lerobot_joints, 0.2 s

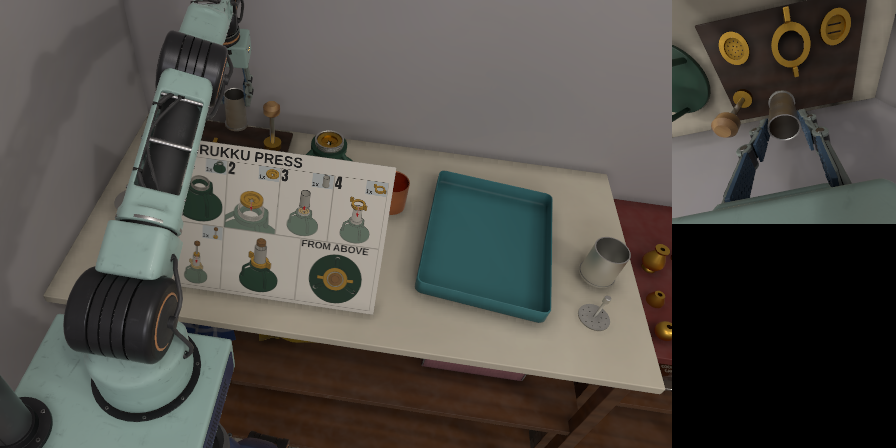R joints 1 64 18 44 -18 61 9, 771 67 145, 22 2 -97, -6 100 0, 49. Torso joints 378. Base. Camera -319 -268 964, 67 4 -75, 13 -99 6
{"j1.pos": 1.3, "j2.pos": 63.6, "j3.pos": 17.8, "j4.pos": 44.2, "j5.pos": -18.4, "j6.pos": 61.2, "j7.pos": 8.5, "grip.pos": 36, "t1.pos": 378.0, "forward.pos": 0.0, "left.pos": 0.0, "turn_left.pos": 0.0}

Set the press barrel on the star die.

{"j1.pos": 4.8, "j2.pos": 54.4, "j3.pos": 18.5, "j4.pos": 55.7, "j5.pos": -17.0, "j6.pos": 59.5, "j7.pos": 8.6, "grip.pos": 27, "t1.pos": 378.1, "forward.pos": 0.0, "left.pos": 0.0, "turn_left.pos": 0.0}
